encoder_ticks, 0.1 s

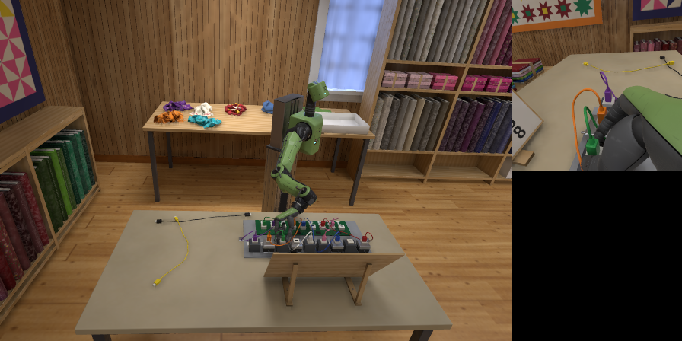R joints 30 62 60 -87 122, 411 -794 912, 37 -52 -77, -78 -62 5, 10, tips 17 29 124, 15 63 125, 6 45 66, -11 42 58. Torso joints 578. Base. Camera 922 -1723 1801, -52 71 -47, 79 62 6
2392,2757,2730,1062,3439,10,17,29,124,15,63,125,6,45,66,-11,42,58,578,0,0,2048

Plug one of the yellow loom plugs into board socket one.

2391,2758,2733,1058,3437,12,16,28,124,15,64,125,6,45,70,-10,41,63,578,0,0,2048
